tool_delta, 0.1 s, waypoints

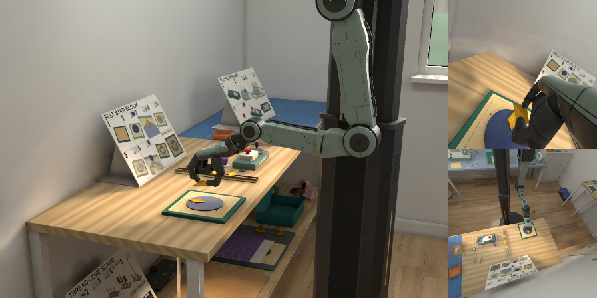R -72 659 1796, -21 98 0, -87 -19 46, 12, tips 22 33 130, 23 76 131, 8 53 80, -14 50 71. Base. Camera 746, 0 29 96, 100 0 0

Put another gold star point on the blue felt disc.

R511496529511505481488t500502499i500497498m500500500r500500500 B501500500
